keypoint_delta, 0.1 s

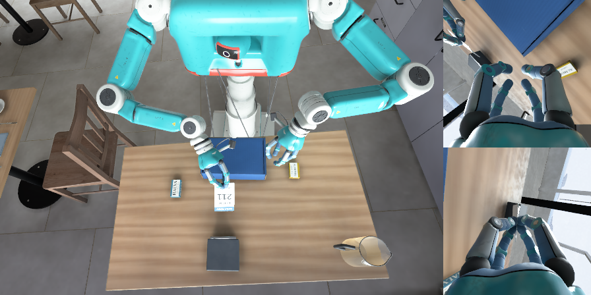R -63 778 224, 40 49 -77, -48 -60 -64, 0, tips 0 -7 122, 7 0 123, 0 6 122, -7 0 123. L 113 759 307, -41 86 -31, 6 37 93, 25, tips 0 19 122, 19 0 122, 0 -20 122, -19 0 122. Base. Camera 918, -8 90 42, 100 9 0

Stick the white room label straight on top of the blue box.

R502502560503487492503486494t500506496i487500492m500488493r513500492 L488510499494493497490508535t500492497i490500496m500509496r509500496 B500500500
